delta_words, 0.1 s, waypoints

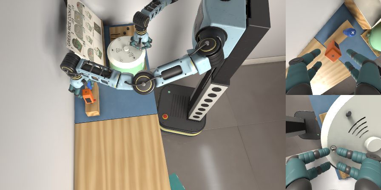R 8 1024 809, 0 100 0, -99 0 13, 12, tips 19 -14 109, 19 14 109, -19 15 109, -19 -14 109. L -276 936 478, 0 100 0, 61 0 79, 62, tips 19 39 131, 19 -39 131, -19 -39 131, -19 39 131. Base. Camera 1971, 2 90 43, 100 -2 0

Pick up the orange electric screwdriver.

R open 1t500500500i500500500m500500500r500500500 L left 1 down 1 tipaway 0t500500500i500500500m500499500r500501500 B500500500
